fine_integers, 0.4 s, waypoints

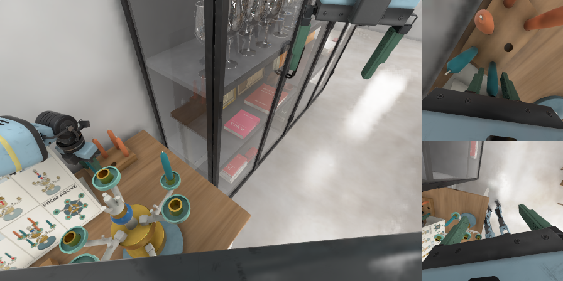R 430 -240 502, 0 -1 -100, -33 -94 1, 110. L 541 388 90, -1 0 -100, -32 -95 0, 37. Base. Camera 131 -6 667, 65 -5 -75, -8 -100 0
43012,-24026,50185,30887,-5241,9,11000,54097,38842,8967,-30982,5095,95,3675,0,0,0

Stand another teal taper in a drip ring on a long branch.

43013,-24039,50181,30889,-5243,8,11000,54103,38852,8722,-30933,5101,84,3675,-1,0,-1
